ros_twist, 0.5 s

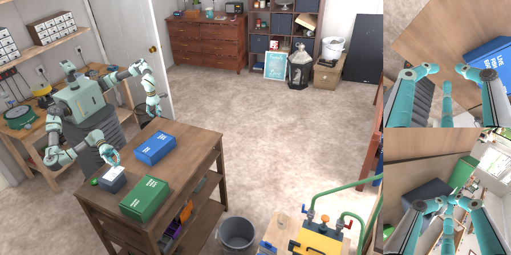R 610 -270 931, 87 -26 -42, 40 -12 91, 0, tips 0 -7 146, 9 4 146, -3 5 145. L 580 171 1003, 1 0 -100, 99 -12 1, 36, tips 0 26 147, 22 -13 146, -23 -13 147. Base. Camera 1777 -948 2053, -51 62 -60, 83 55 -13

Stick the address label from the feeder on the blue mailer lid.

right_twist: {linear: {x: -0.001, y: 0.000, z: 0.080}, angular: {x: 0.00, y: 0.00, z: 0.01}}
right_gripper: {position: 0.000}
right_thumb: {thumb_x: 0.000, thumb_y: -0.005, thumb_z: 0.005}
right_index: {index_x: 0.009, index_y: 0.006, index_z: 0.008}
right_middle: {middle_x: -0.008, middle_y: 0.005, middle_z: 0.008}
left_twist: {linear: {x: 0.000, y: 0.000, z: 0.000}, angular: {x: 0.00, y: 0.00, z: 0.00}}
left_gripper: {position: 0.036}
left_thumb: {thumb_x: 0.000, thumb_y: 0.000, thumb_z: 0.000}
left_index: {index_x: 0.000, index_y: 0.000, index_z: 0.000}
left_middle: {middle_x: 0.000, middle_y: 0.000, middle_z: 0.000}
cmd_vel: {linear: {x: 0.000, y: 0.000}, angular: {z: 0.000}}
